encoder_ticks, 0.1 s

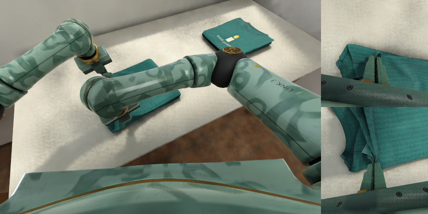R joints 81 -7 -93 104 97 -117 118, 349 115 885, 26 5 -96, 49 -87 9, 3. L joints 66 40 -61 100 89 -113 -63, 554 226 887, 28 5 -96, 48 -87 10, 3. Torso joints 294. Base. Camera 148 -3 1310, 46 -2 -89, -5 -100 0
2973,1971,990,3226,3150,711,3394,3,2802,2506,1356,3191,3065,767,1327,3,294,0,0,2048

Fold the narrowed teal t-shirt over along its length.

2962,1943,974,3198,3138,705,3401,1,2776,2527,1365,3205,3041,800,1306,0,293,0,0,2048
